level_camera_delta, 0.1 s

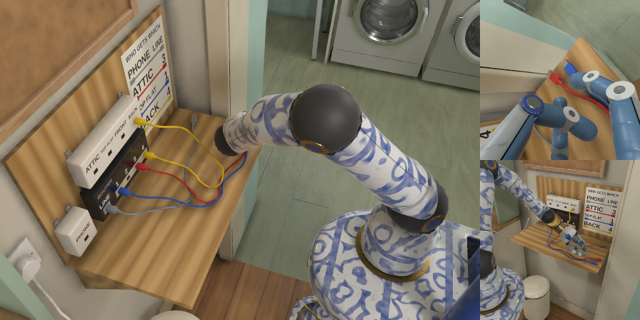R 23 755 830, 15 58 80, -10 81 -58, 31, tips 0 28 102, 19 10 147, -18 10 147. Base. Camera 827, 0 73 68, 100 0 0

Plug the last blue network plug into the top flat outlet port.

R504520513502507500499t500500499i500500500m500500500
